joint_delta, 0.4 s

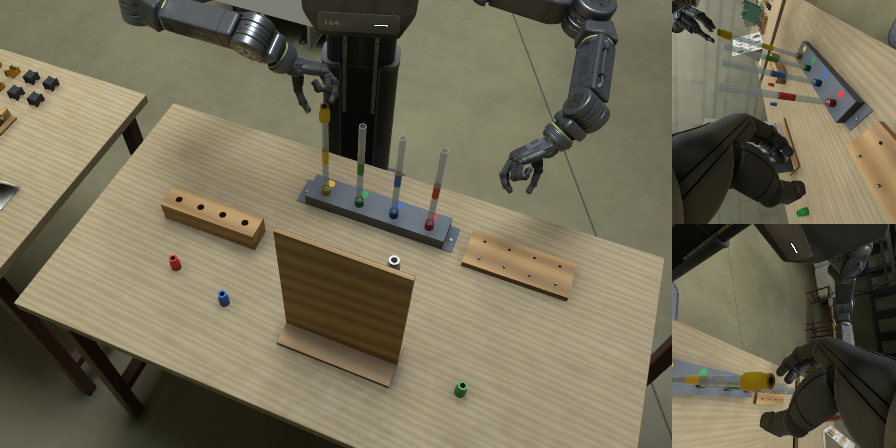R joints 101 54 -90 122 -56 55 103, 403 -62 353, 37 29 -88, -62 78 -1, 41, tips 12 12 104, 20 66 105, 6 65 105, -8 34 52, -18 33 48. L joints 27 81 -31 99 120 -55 -103, 495 373 232, 54 -2 -84, 4 100 0, 28, tips 13 -19 105, 20 -60 105, 5 -60 106, -8 -34 56, -18 -33 50. Torso joints 809. Base. Camera 1362 63 1287, -57 -5 -82, -9 100 0

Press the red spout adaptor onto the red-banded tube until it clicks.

R482598505422500536445499t501500500i500501500m500500500r500500503l500500501 L500499500499499499500499t500500500i500500500r500500500l500501499 B500500500
